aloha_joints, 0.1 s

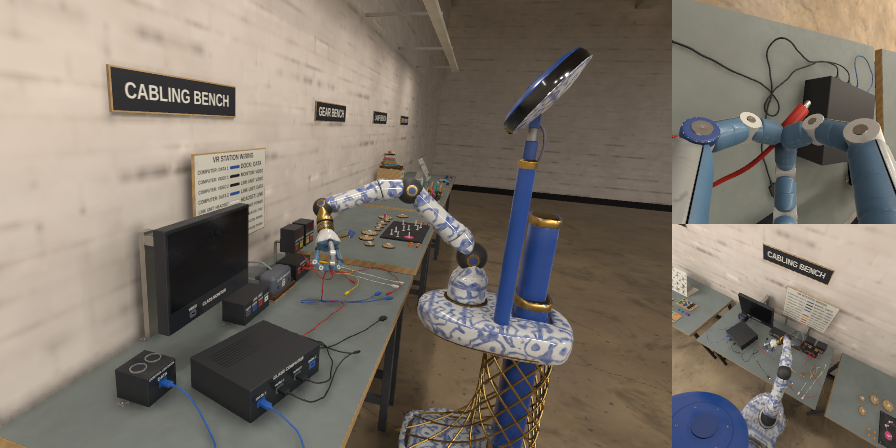R joints -7 42 15 70 35 82 -51, 507 307 212, -38 61 -70, 55 75 36, 1, tips 0 -10 133, 5 3 130, -8 6 133. Torso joints 529. Base. Camera 106 1548 702, 29 -92 -24, -95 -32 6
[-0.127, 0.728, 0.260, 1.221, 0.608, 1.438, -0.898, 0.00, 0.000, -0.010, 0.133, 0.005, 0.003, 0.130, -0.008, 0.006, 0.133, 0.529, 0.000, 0.000, 0.000]

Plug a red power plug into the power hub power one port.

[-0.019, 0.633, 0.268, 1.297, 0.707, 1.450, -0.867, 0.02, 0.000, 0.005, 0.121, -0.010, -0.005, 0.117, 0.011, -0.007, 0.115, 0.529, 0.000, 0.000, 0.000]
